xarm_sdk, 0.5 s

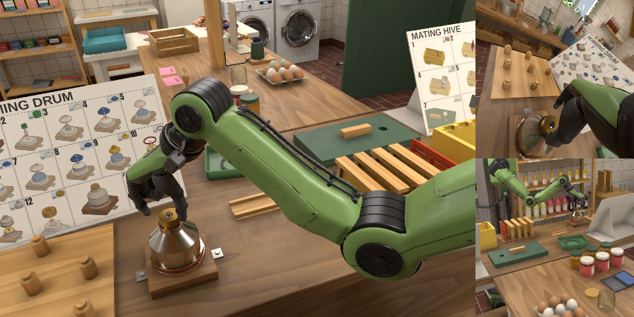R 662 -147 988, -1 0 -100, 100 3 -1, 36, tips 8 9 124, 15 75 125, 6 43 74, -10 40 66. Base. Camera 333 196 1362, 38 -76 -52, -91 -41 -7
arm.set_servo_cartesian([662.3, -146.9, 988.3, -179.3, 0.1, 91.8])
arm.set_gripper_position(316)
arm.move_thumb(8.2, 8.6, 124.0)
arm.move_index(15.0, 75.4, 125.1)
arm.move_middle(6.3, 43.1, 74.2)
arm.move_ring(-10.0, 40.1, 66.0)
base.move(0.0, 0.0, 0.0)

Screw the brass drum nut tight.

arm.set_servo_cartesian([644.5, -152.8, 987.9, -179.7, 0.2, 90.7])
arm.set_gripper_position(231)
arm.move_thumb(14.8, 18.2, 124.2)
arm.move_index(15.0, 75.7, 125.1)
arm.move_middle(6.3, 43.2, 73.6)
arm.move_ring(-10.0, 40.1, 66.1)
base.move(0.2, 0.0, 0.1)
